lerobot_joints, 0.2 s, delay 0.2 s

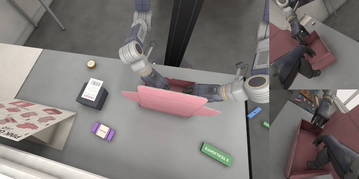R joints -6 18 -1 89 33 -88 -58, 462 -53 89, 0 1 -100, 34 94 1, 66, tips 15 6 124, 24 87 125, 6 87 125, -10 40 66, -21 40 59. L joints 45 34 -61 78 72 -83 -75, 459 114 79, 1 -13 -99, -2 99 -13, 56, tips 15 -11 124, 24 -82 125, 6 -82 125, -10 -41 74, -21 -39 59. Torso joints 658. Base. Camera 712 -27 682, -33 -21 -92, -28 95 -11
{"right_j1.pos": -6.1, "right_j2.pos": 18.5, "right_j3.pos": -1.1, "right_j4.pos": 89.0, "right_j5.pos": 33.0, "right_j6.pos": -88.4, "right_j7.pos": -57.9, "right_grip.pos": 69, "right_thumb_x.pos": 15.1, "right_thumb_y.pos": 5.8, "right_thumb_z.pos": 124.2, "right_index_x.pos": 23.5, "right_index_y.pos": 87.3, "right_index_z.pos": 125.5, "right_middle_x.pos": 5.8, "right_middle_y.pos": 87.0, "right_middle_z.pos": 125.2, "right_ring_x.pos": -9.7, "right_ring_y.pos": 40.0, "right_ring_z.pos": 66.2, "right_little_x.pos": -21.2, "right_little_y.pos": 39.5, "right_little_z.pos": 59.3, "left_j1.pos": 44.8, "left_j2.pos": 34.1, "left_j3.pos": -60.5, "left_j4.pos": 78.0, "left_j5.pos": 72.1, "left_j6.pos": -83.1, "left_j7.pos": -75.2, "left_grip.pos": 58, "left_thumb_x.pos": 14.8, "left_thumb_y.pos": -11.4, "left_thumb_z.pos": 124.4, "left_index_x.pos": 23.7, "left_index_y.pos": -82.3, "left_index_z.pos": 125.4, "left_middle_x.pos": 6.3, "left_middle_y.pos": -82.1, "left_middle_z.pos": 125.2, "left_ring_x.pos": -10.2, "left_ring_y.pos": -41.3, "left_ring_z.pos": 73.9, "left_little_x.pos": -21.3, "left_little_y.pos": -38.9, "left_little_z.pos": 58.9, "t1.pos": 658.3, "forward.pos": 0.0, "left.pos": 0.0, "turn_left.pos": 0.0}

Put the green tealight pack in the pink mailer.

{"right_j1.pos": -2.9, "right_j2.pos": 18.7, "right_j3.pos": 2.8, "right_j4.pos": 100.6, "right_j5.pos": 28.7, "right_j6.pos": -95.2, "right_j7.pos": -41.4, "right_grip.pos": 69, "right_thumb_x.pos": 15.1, "right_thumb_y.pos": 5.6, "right_thumb_z.pos": 124.2, "right_index_x.pos": 23.4, "right_index_y.pos": 87.1, "right_index_z.pos": 125.7, "right_middle_x.pos": 5.8, "right_middle_y.pos": 87.2, "right_middle_z.pos": 125.2, "right_ring_x.pos": -9.8, "right_ring_y.pos": 39.7, "right_ring_z.pos": 66.3, "right_little_x.pos": -20.9, "right_little_y.pos": 39.6, "right_little_z.pos": 59.3, "left_j1.pos": 47.9, "left_j2.pos": 38.3, "left_j3.pos": -61.0, "left_j4.pos": 82.7, "left_j5.pos": 73.2, "left_j6.pos": -89.4, "left_j7.pos": -71.7, "left_grip.pos": 59, "left_thumb_x.pos": 14.9, "left_thumb_y.pos": -11.5, "left_thumb_z.pos": 124.5, "left_index_x.pos": 23.7, "left_index_y.pos": -82.6, "left_index_z.pos": 125.4, "left_middle_x.pos": 6.8, "left_middle_y.pos": -83.0, "left_middle_z.pos": 125.1, "left_ring_x.pos": -10.2, "left_ring_y.pos": -40.3, "left_ring_z.pos": 68.9, "left_little_x.pos": -21.0, "left_little_y.pos": -39.3, "left_little_z.pos": 58.6, "t1.pos": 659.2, "forward.pos": -0.2, "left.pos": 0.0, "turn_left.pos": 0.0}
